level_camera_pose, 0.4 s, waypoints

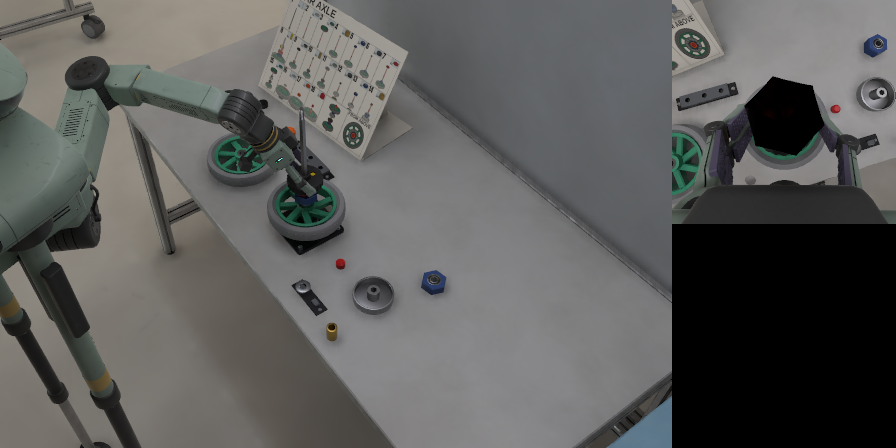R -76 1164 1175, 47 87 16, 31 0 -95, 82. Base. Camera 1334, 0 75 66, 100 0 0
R481791544547587516531500405082 B500500500

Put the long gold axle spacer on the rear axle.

R480790543548587516531500405092
